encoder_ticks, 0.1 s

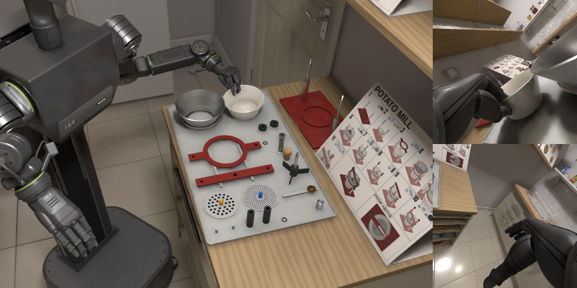R joints 142 87 -120 137 80 -80 51, 401 -299 287, 0 0 -100, 100 0 0, 81, tips 13 -10 103, 18 89 104, 3 90 105, -11 90 102, -24 88 86. L joints -35 18 62 102 108 -63 -74, 275 519 55, 61 -11 -79, -78 13 -62, 0, tips 10 -33 104, 20 -40 105, 5 -44 105, -8 -34 52, -17 -33 47. Torso joints 745. Base. Camera 899 -548 1012, -39 59 -70, 83 55 0
3665,3036,686,3608,2956,1142,2627,81,13,-10,103,18,89,104,3,90,105,-11,90,102,-24,88,86,1655,2251,2752,3208,3276,1332,1206,0,10,-33,104,20,-40,105,5,-44,105,-8,-34,52,-17,-33,47,745,0,0,2048

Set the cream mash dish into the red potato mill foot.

3665,3037,686,3607,2956,1142,2627,81,13,-10,103,18,89,104,3,90,105,-11,90,102,-24,88,86,1636,2252,2753,3315,3217,1406,1336,0,19,-70,81,14,-23,96,4,-27,93,-8,-34,51,-17,-33,45,745,0,0,2048
